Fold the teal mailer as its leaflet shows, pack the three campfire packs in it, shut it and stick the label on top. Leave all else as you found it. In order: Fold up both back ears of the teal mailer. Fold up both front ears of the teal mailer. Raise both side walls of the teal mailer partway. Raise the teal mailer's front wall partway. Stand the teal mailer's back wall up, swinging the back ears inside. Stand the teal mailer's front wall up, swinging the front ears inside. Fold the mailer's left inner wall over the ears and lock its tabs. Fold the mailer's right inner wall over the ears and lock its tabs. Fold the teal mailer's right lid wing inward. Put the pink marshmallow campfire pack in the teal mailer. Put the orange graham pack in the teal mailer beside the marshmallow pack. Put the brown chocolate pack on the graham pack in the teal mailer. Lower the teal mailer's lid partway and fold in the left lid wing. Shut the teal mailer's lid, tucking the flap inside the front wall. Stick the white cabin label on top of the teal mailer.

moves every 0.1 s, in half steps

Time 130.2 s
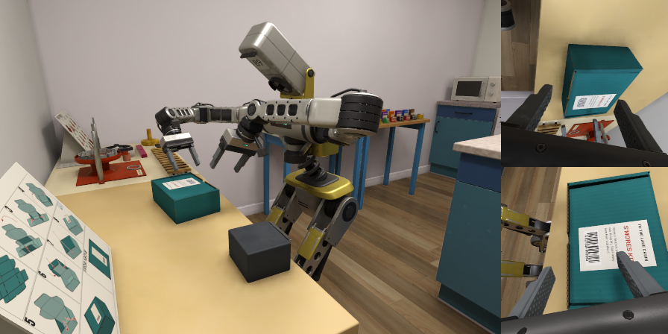C517 R440581509542579455427500432080e440544599 L478572470448582523423467445080e557523405

R468464606
R470466605e542486568
R475472585
R482482561
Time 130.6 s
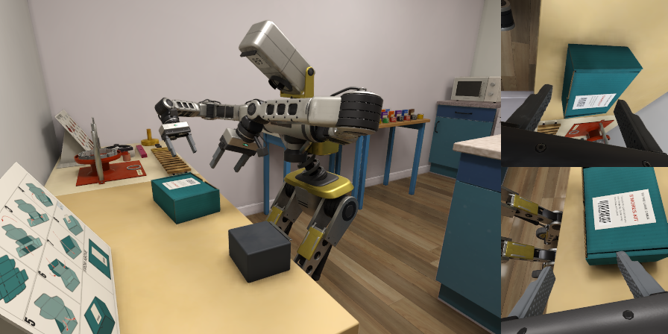C517 R434574529542579455427500432080e448542613 L478572470448582523423467445080e556523405

R488492533
hold
R500500500 L500500500
hold
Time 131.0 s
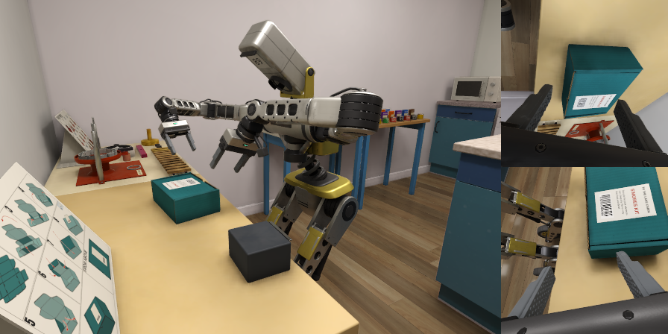C517 R433573532542579455427500432080e450542615 L478572470448582523423467445080e556523405

hold
hold
hold
hold
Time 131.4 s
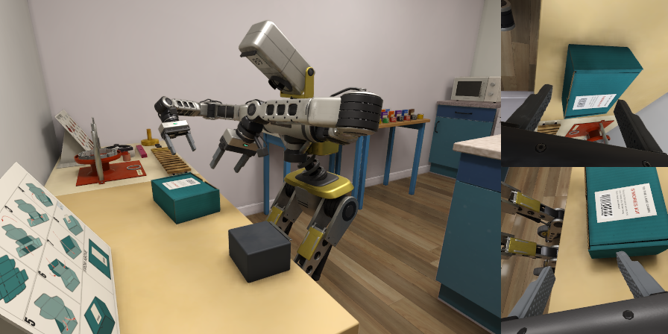C517 R433573532542579455427500432080e450542615 L478572470448582523423467445080e556523405

hold
hold
hold
hold
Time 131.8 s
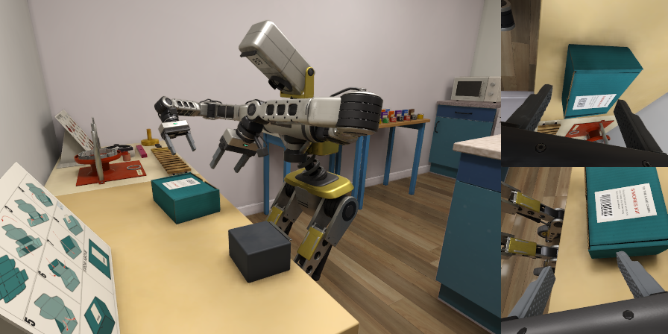C517 R433573532542579455427500432080e450542615 L478572470448582523423467445080e556523405

done
